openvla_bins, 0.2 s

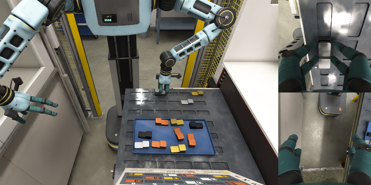R -388 80 622, 20 47 86, 97 -24 -10, 112, tips 19 -66 131, 19 66 131, -19 66 131, -19 -66 131. L 142 -12 979, -1 71 70, -3 70 -71, 36, tips 19 27 131, 19 -26 131, -19 -20 130, -19 20 131. Base. Camera 721, -1 -71 -70

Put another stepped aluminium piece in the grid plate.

128 128 128 128 128 128 255 128 128 128 128 128 128 128 128 128 128 128 128 127 132 131 128 128 128 84 128 128 128 128 128 128 128 128 128 128 128 128 128 128 128
